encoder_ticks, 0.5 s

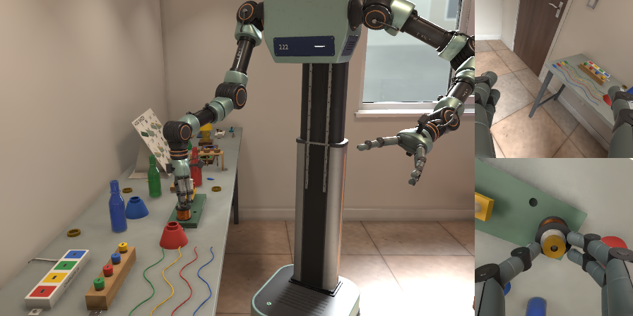R joints 22 2 59 3 -80 -59, 529 -244 86, 2 3 -100, 53 85 4, 31, tips 0 -24 145, 12 23 146, -12 23 147. L joints -37 59 105 16 14 141, 468 383 300, 88 -37 -29, -28 -91 32, 126, tips 0 75 145, 12 -74 147, -12 -74 147. Torso joints 917. Base. Camera 1412 555 577, -80 -52 -28, -54 84 -2
2296,2067,2721,2088,1138,1372,31,0,-24,145,12,23,146,-12,23,147,1625,2722,3239,2228,2209,3657,126,0,75,145,12,-74,147,-12,-74,147,917,0,0,2048

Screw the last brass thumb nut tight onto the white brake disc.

2295,2068,2719,2089,1145,1401,20,0,-22,145,12,14,146,-12,14,147,1626,2722,3239,2226,2209,3659,126,0,75,145,12,-74,147,-12,-74,147,917,0,0,2048
